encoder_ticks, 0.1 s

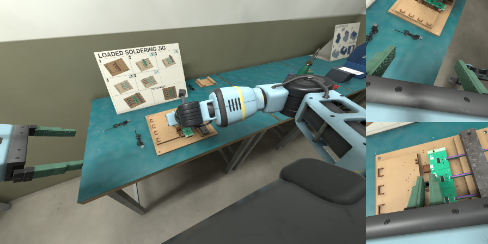R joints 118 39 -100 113 -144 71 86, 609 -157 49, 71 0 -70, 1 -100 1, 10. L joints 75 46 -21 122 -87 83 -19, 479 165 179, 21 -74 -64, -96 -27 0, 110. Torso joints 327. Base. Head -23 46. Camera 214 -30 449, 64 -27 -72, -38 -92 0
3396,2497,906,3334,404,2861,3030,10,2898,2573,1809,3431,1053,2990,1836,110,327,0,0,2048,1791,2572

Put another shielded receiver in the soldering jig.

3389,2496,904,3334,395,2858,3035,0,2898,2573,1810,3431,1054,2990,1836,110,327,0,0,2048,1791,2572
